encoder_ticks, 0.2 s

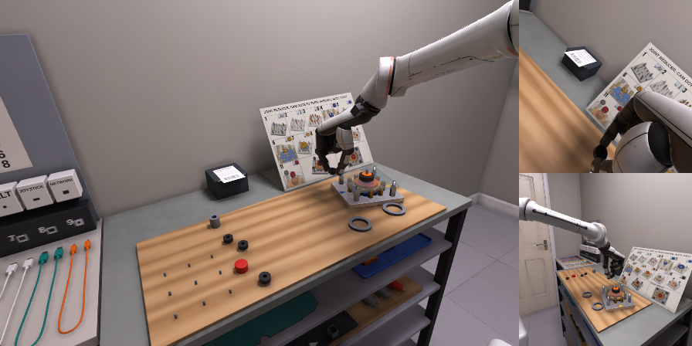R joints 29 9 99 13 49 -57, 629 -216 916, 0 0 -100, 100 1 0, 9, tips 21 45 176, 22 88 178, 9 63 89, -15 60 80, -31 59 73. Torso joints 332. Base. Camera 187 414 1257, 71 -56 -42, -65 -76 -8
2375,2148,3174,2201,2601,1401,9,21,45,176,22,88,178,9,63,89,-15,60,80,-31,59,73,332,0,0,2048

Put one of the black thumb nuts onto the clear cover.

2413,2198,3103,2202,2640,1357,0,22,51,175,22,82,176,9,63,89,-15,60,80,-31,60,72,332,0,0,2048
